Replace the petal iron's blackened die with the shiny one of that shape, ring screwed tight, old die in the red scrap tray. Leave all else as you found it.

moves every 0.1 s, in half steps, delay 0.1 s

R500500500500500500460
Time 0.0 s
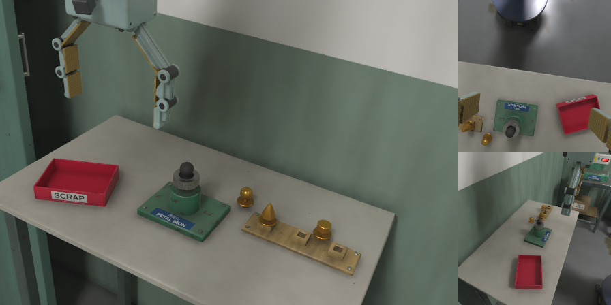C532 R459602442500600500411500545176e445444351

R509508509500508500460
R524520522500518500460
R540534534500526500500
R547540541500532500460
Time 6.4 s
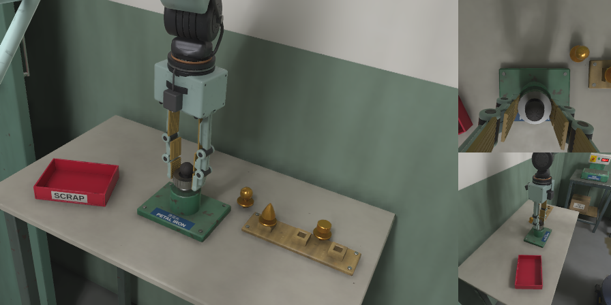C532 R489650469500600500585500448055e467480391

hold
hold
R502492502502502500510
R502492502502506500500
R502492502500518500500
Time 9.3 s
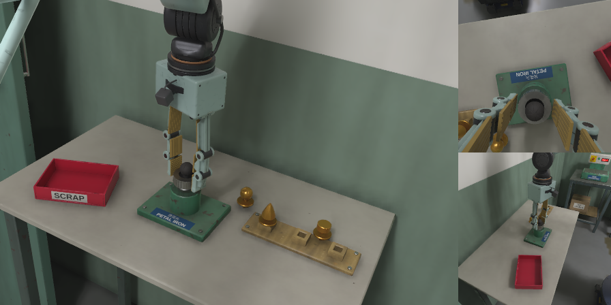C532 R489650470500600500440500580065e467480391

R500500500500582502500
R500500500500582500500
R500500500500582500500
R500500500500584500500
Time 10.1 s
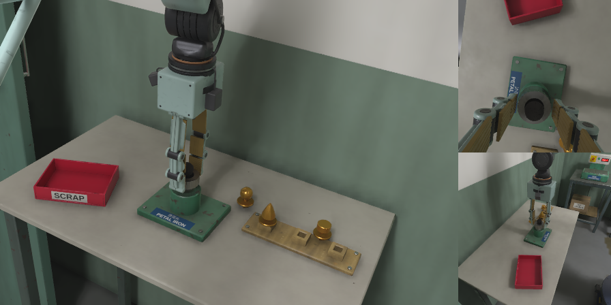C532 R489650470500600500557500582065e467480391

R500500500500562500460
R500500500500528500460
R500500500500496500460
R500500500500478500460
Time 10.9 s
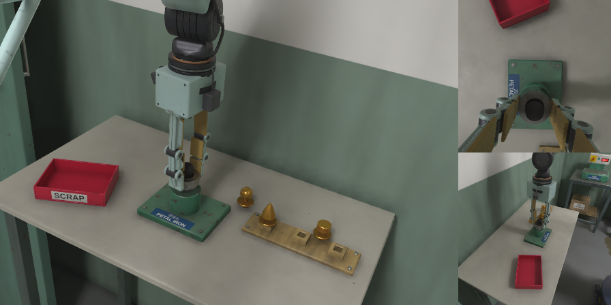C532 R489650469500600500542500591054e467480391

R500494502500416500500
R500494502500416500500
R500492500500416500500
R500492500500416500500
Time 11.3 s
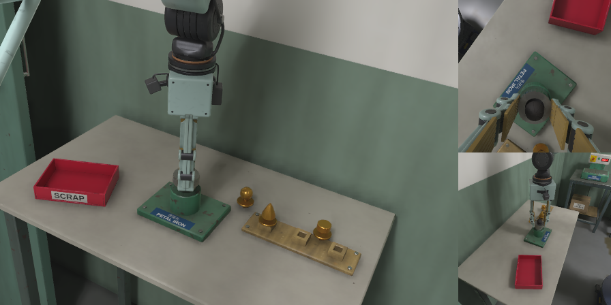C532 R489650470500600500481500598054e467480391

R500492500500418500500
R500492500500418500500
R500492500500416500500
R500492500500416500500
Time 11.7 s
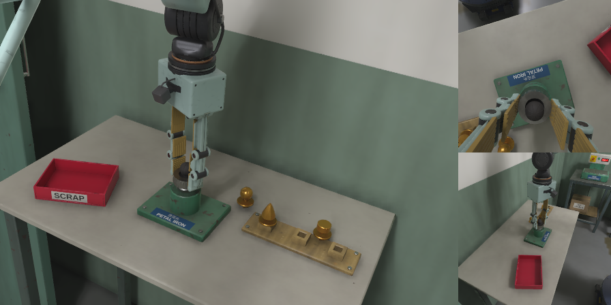C532 R489650470500600500426500568054e467480391

R500492500500418500500
R500492500500418500500
R500492500500418500500
R500492500500418500500
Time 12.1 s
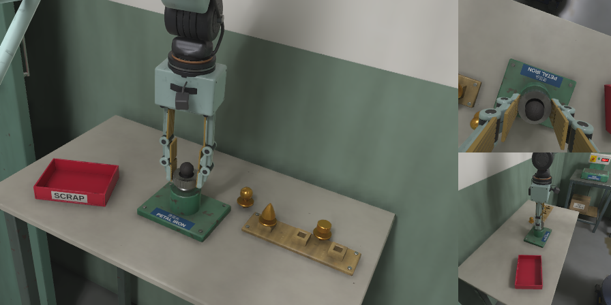C532 R489650470500600500401500512054e467480391

R500492500500416500500
R502492500500416500500
R502492500500418500500
R502492500500416500500
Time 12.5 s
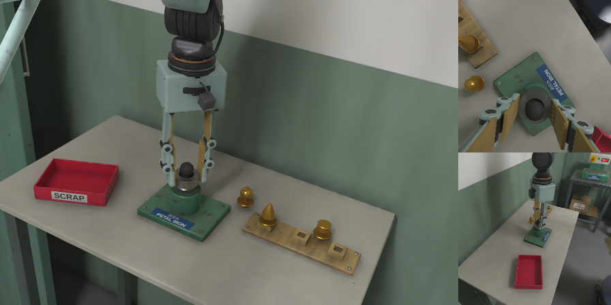C532 R489650470500600500412500452054e467480391

R500492500500416500500
R502492500500418500500
R502492500500418500500
R502492500500416500500
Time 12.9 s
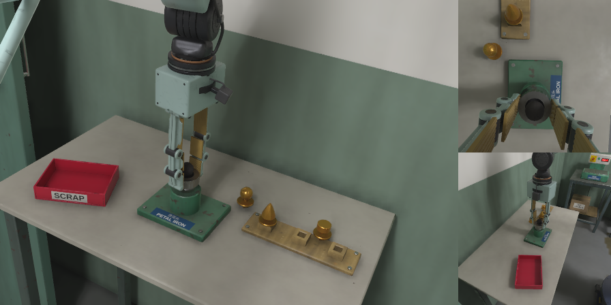C532 R489650470500600500457500410054e467480391

R502492500500416500500
R502492500500418500500
R502492500500418500500
R502492502500418500500
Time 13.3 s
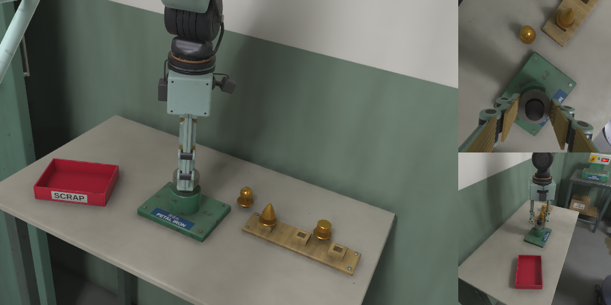C532 R489650469500600500518500402054e467480391

R502492502500416500500
R502492502500416500500
R502492502500418500500
R502492502500424500500
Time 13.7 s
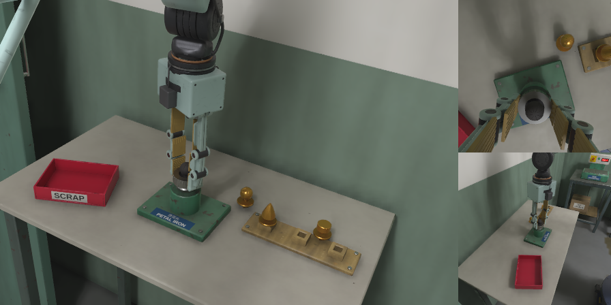C532 R489650469500600500573500431054e467480391

R502492502500452500500
R502492502500482500500
hold
hold
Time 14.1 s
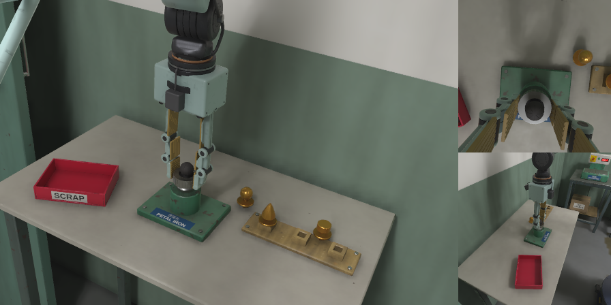C532 R489650469500600500586500449054e467480391

R502492502500504500510
R502492502500508500500
R502492502500518500500
R502494502500532500500
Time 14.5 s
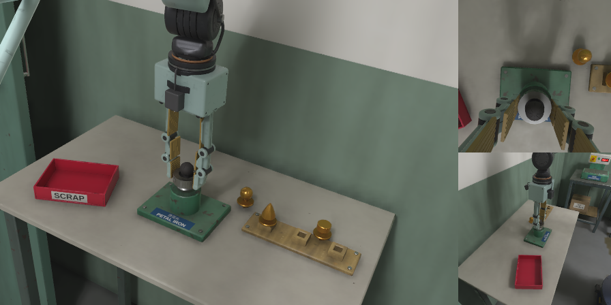C532 R489649470500600500583500444065e467479390

R500502498500554500500
R498506498500574500500
R498504498500582500500
R500504500500582500500
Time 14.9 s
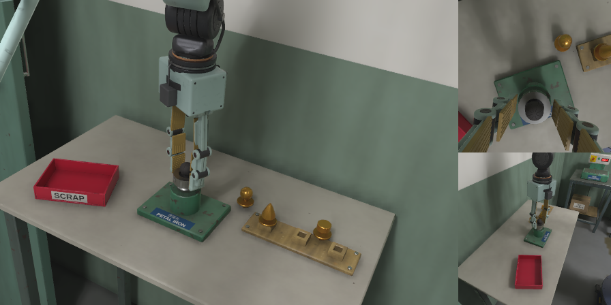C532 R489649470500600500546500411065e467480390

R500504500500582500500
R500502500500584500500
R500502500500584500500
R500500500500582500500
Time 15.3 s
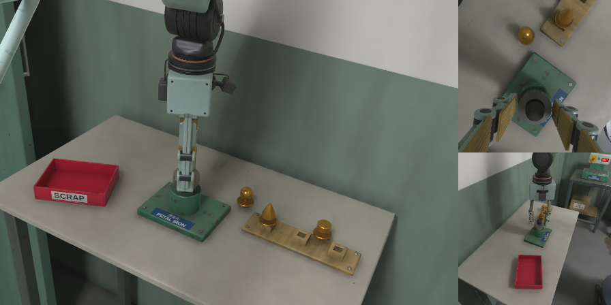C532 R489650470500600500485500401065e467480391

R500500500500582500500
R500500500500584500500
R500500500500584500500
R500500500500582500500
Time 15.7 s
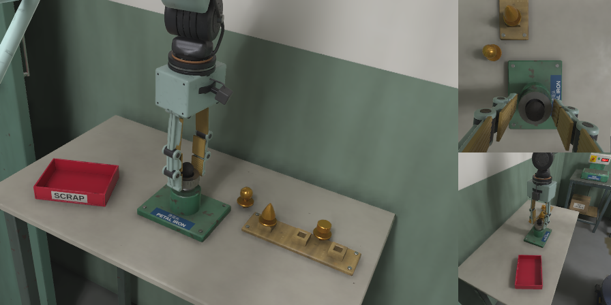C532 R489650470500600500425500434065e467480391

R500500500500582500500
R500500500500584500500
R500500500500582500500
R500500500500582500500
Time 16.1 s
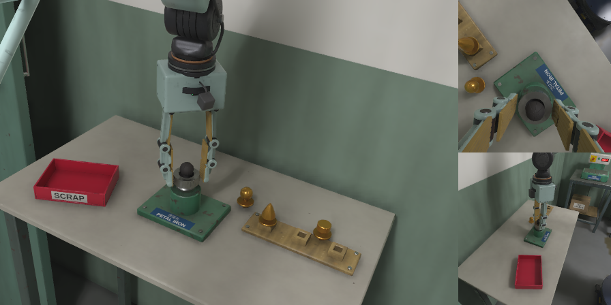C532 R489650470500600500400500491065e467480391

R500500500500582500500
R500500500500584500500
R500500500500584500500
R500500500500582502500
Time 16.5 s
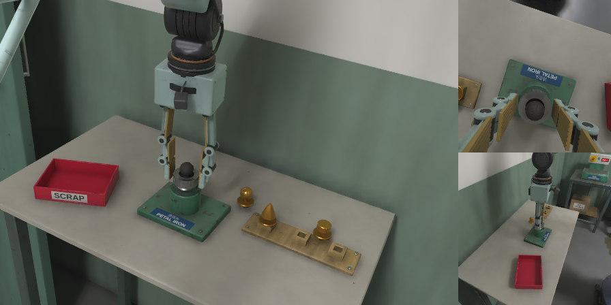C532 R489650470500600500410500544065e467480391

R500500500500582502500
R500500500500582500500
R500500500500584500500
R500500500500584500500
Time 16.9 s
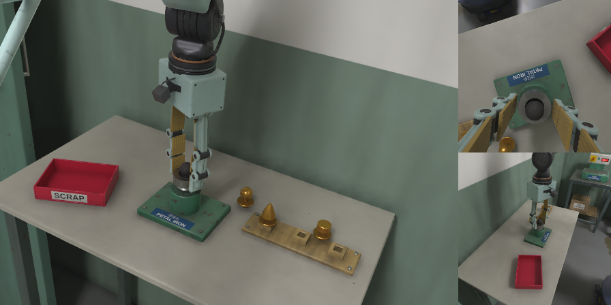C532 R489650470500600500453500588065e467480391

R500500500500582500500
R500500500500582500500
R500500500500582500500
R500500500500584500500
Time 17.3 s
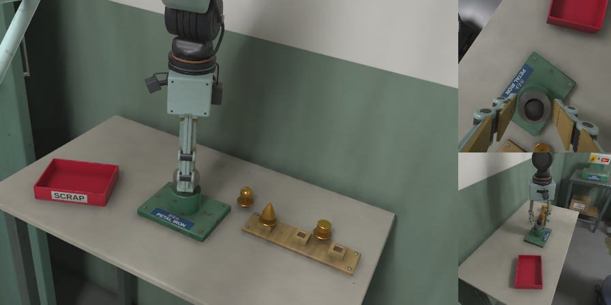C532 R489650470500600500514500599065e467480391

R500500500500582500500
R500500500500582500500
R500500500500584500500
R500500500500564500460
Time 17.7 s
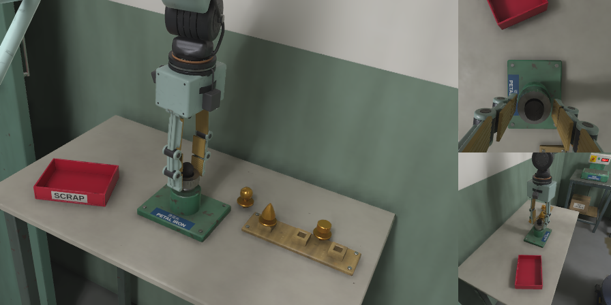C532 R489650470500600500569500572065e467480391

R500500500500528500460
R500500500500496500460
R500500500500476500460
R500498502500458500490
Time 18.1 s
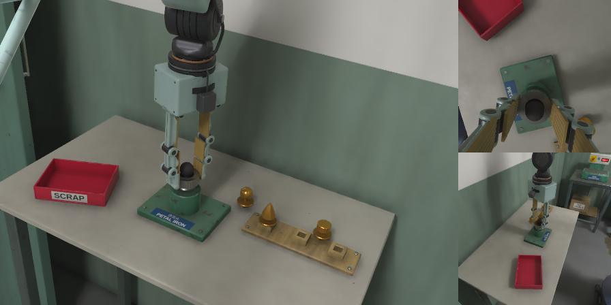C532 R489650470500600500573500568054e467480391

R500498500500436500490
R500496500500420500490
R500496500500416500500
R500494500500416500500
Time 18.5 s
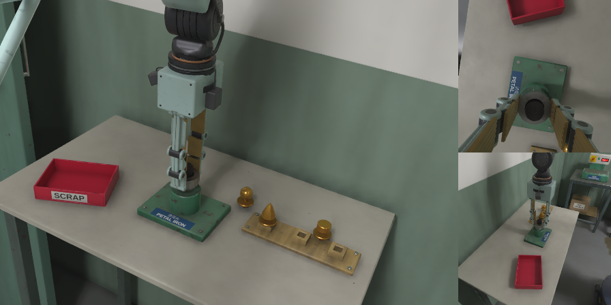C532 R489650470500600500527500596054e467480391

R502492500500416500500
R502492500500418500500
R500492500500418500500
R500492502500416500500
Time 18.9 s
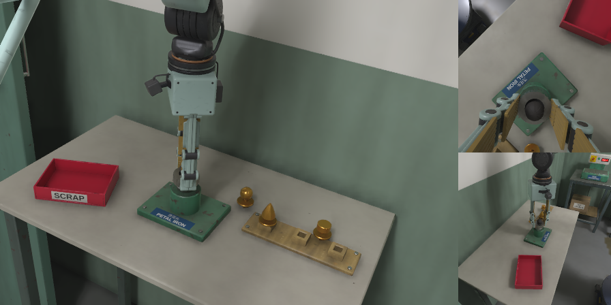C532 R489650470500600500466500594054e467480391

R500492500500416500500
R502492500500418500500
R502492500500418500500
R500492500500416500500
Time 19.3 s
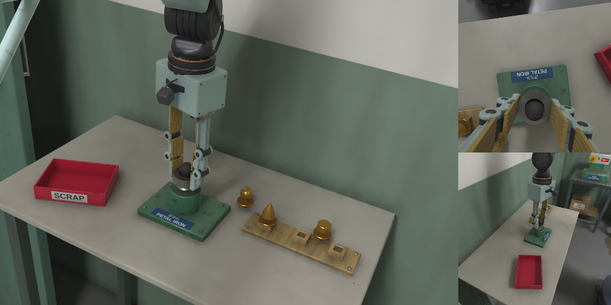C532 R489650470500600500417500556054e467480391

R500492500500416500500
R500492500500416500500
R502492500500418500500
R502492500500418500500
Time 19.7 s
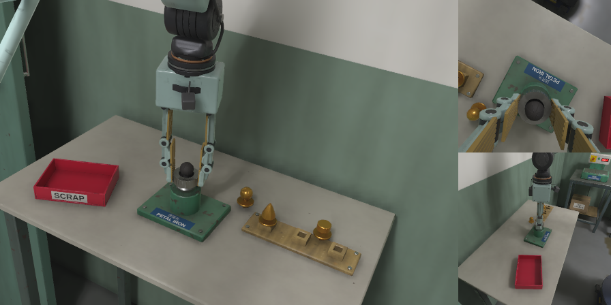C532 R489650470500600500400500497054e467480391

R502492500500416500500
R500492500500416500500
R500492500500416500500
R500492500500418500500
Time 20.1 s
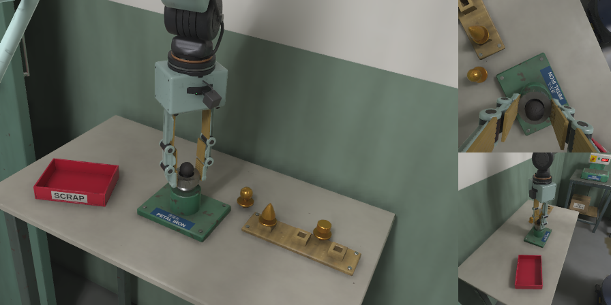C532 R489649470500600500421500438054e467480391

R502492500500418500500
R502492500500418500500
R502492502500416500500
R500492502500416500500
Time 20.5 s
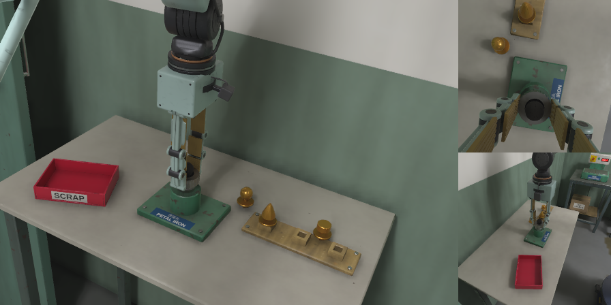C532 R489649470500600500472500404054e467480391

R500492502500418500500
R502492500500418500500
R502492500500418500500
R502492500500416500500
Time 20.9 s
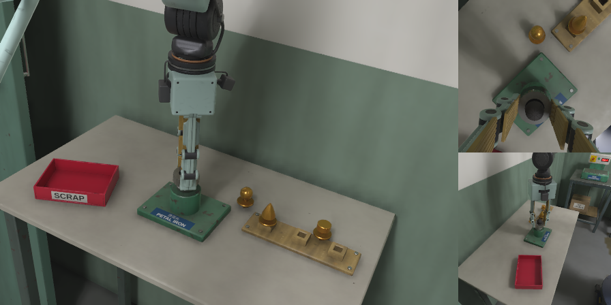C532 R489649470500600500533500406054e467480390

R500492502500416500500
R500492502500416500500
R500492502500424500500
R502492500500452500500
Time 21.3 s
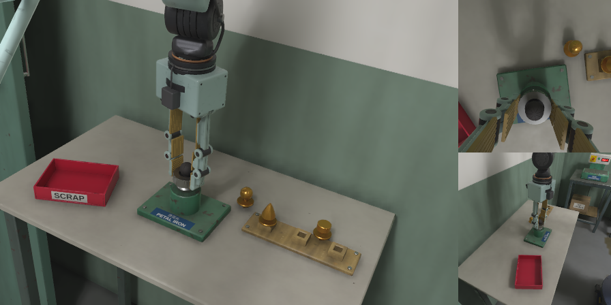C532 R489649470500600500582500442054e467480391

hold
R502492500500498500500
hold
R500492502500502500511
hold
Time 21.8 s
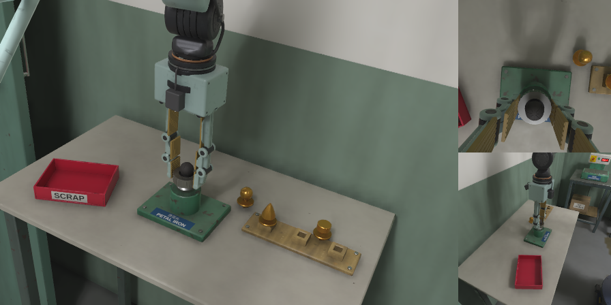C532 R489649470500600500586500449054e467480391

R500492502500506500500
R500494498500518500500
R500502498500532500500
R500504498500554500500
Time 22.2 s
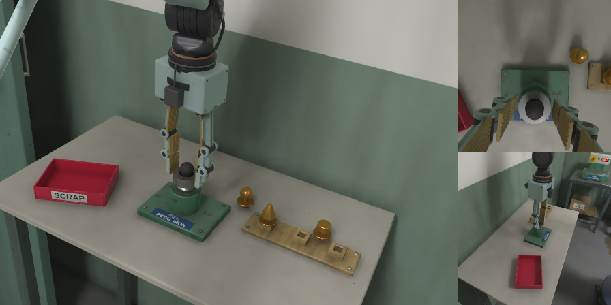C532 R489648470500600500579500438065e467479390

R500504500500572500500
R500504500500582500500
R500502500500584500500
R500502500500584500500
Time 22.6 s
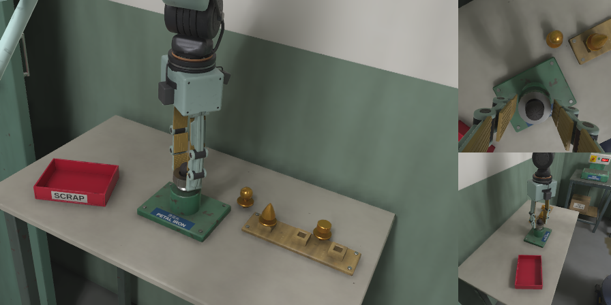C532 R489649470500600500532500405065e467479390

R500504500500582500500
R500502500500582500500
R500502500500582500500
R500500500500584500500
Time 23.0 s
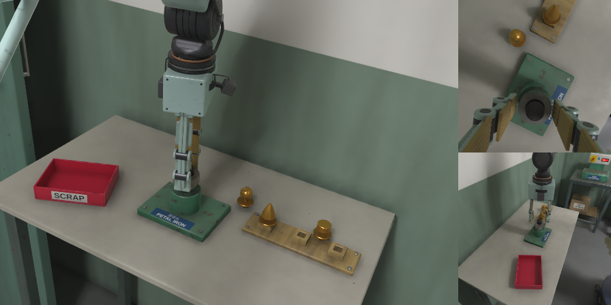C532 R489649470500600500470500405065e467480391

R500500500500584502500
R500500500500582502500
R500500500500582500500
R500500500500584500500
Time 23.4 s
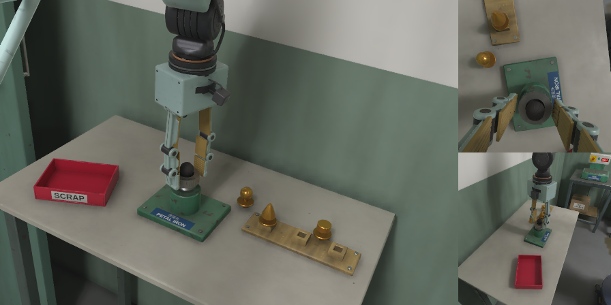C532 R489649470500600500420500440065e467480391

R500500500500584500500
R500500500500582500500
R500500500500582500500
R500500500500584500500
